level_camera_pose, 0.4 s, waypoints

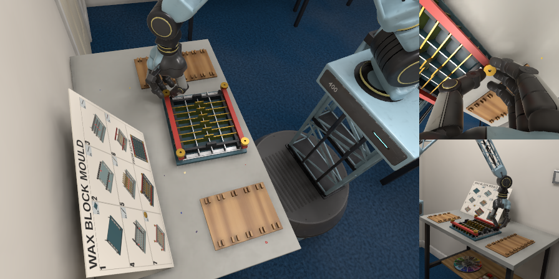R -55 743 627, 0 100 0, -87 0 49, 14, tips 0 -18 175, 30 9 176, 0 19 178, -30 6 175. Camera 1610, 10 86 51, 99 -11 0
R486686407500600500413500549014t500500500i500500500m500500500r500500500

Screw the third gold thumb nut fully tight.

R486686407500600500441500581000t500511496m500492497r500502501
